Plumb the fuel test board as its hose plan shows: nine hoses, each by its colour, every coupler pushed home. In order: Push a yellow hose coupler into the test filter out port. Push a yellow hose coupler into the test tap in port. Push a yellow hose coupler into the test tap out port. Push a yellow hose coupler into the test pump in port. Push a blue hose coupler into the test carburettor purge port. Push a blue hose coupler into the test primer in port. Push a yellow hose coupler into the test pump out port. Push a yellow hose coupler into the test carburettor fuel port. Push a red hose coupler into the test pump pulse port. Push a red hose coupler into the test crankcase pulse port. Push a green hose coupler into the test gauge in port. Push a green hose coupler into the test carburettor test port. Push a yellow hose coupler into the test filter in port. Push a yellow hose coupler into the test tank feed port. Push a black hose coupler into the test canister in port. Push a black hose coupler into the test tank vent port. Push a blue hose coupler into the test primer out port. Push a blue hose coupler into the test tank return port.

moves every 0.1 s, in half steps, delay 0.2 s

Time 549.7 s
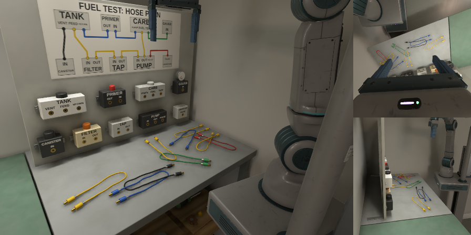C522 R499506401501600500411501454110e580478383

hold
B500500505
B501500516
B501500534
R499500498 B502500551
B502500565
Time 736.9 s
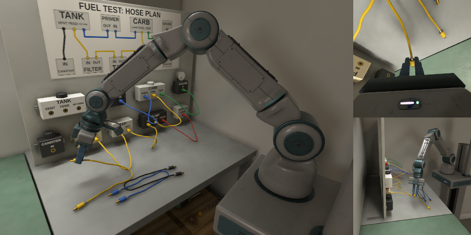C522 R423604401463593495512500401012e518499405

R486496565500568500500
R490500556500568500500
R491502549500568500500
R493506548502566499500
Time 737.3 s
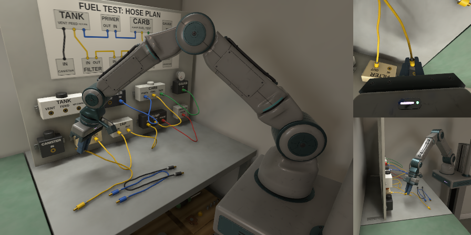C522 R420603415465593512466499406012e514500396

R492512551502560499500
R491522554500542500500
R489530555500524500500
R490532552
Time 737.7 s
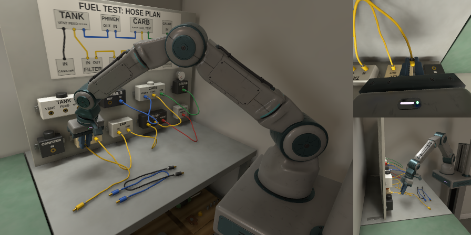C522 R418605425474593526429500429012e508506388

R492528542
R495516525
R498506510
hold
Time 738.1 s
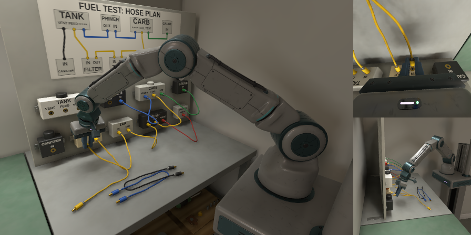C522 R416611434476593528425500434012e504513392

hold
R499500503
R496498504
R493500508
R493500508
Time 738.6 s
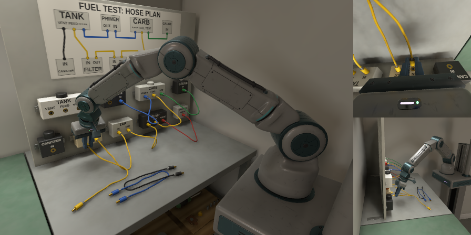C522 R416611435476593528425500434012e504514393

R494500510
R493498508
R494500510
R491500509
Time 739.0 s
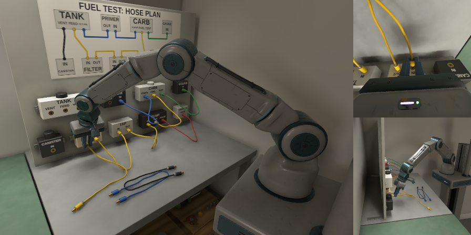C522 R415611436476593528425500434012e503516394

R491500509
R492500511
R490500512
R487500513
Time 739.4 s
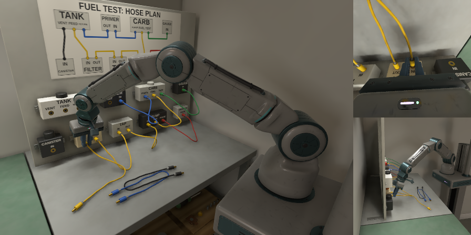C522 R413611438476593528425500434012e502518395

R487500513
R484500517
R483500520
R481500521
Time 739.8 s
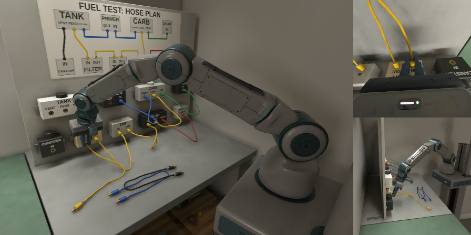C522 R413611438477594527425501434012e502520396

R483500520502500504500
R499502503501500502500
R498502501502500504500
hold
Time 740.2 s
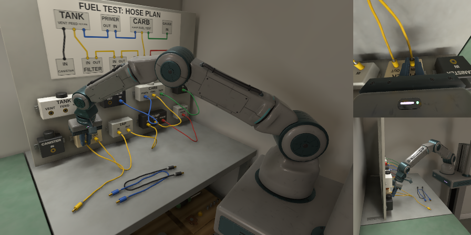C522 R412611439478594526425501434012e501522398

hold
R498500505
R497500504
R499500503501500502500
R500500500
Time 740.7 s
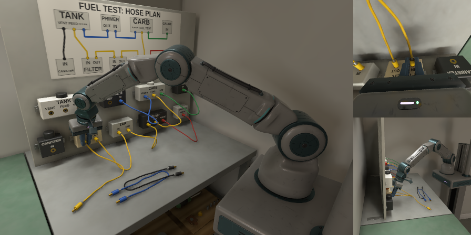C522 R412611439477594527425500434012e502520397

R502500499
hold
hold
R502500499500500500516
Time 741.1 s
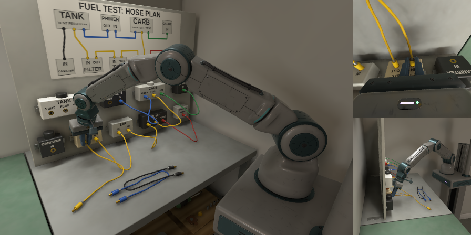C522 R412611439476593527425500434012e502519397

hold
hold
hold
R502498499
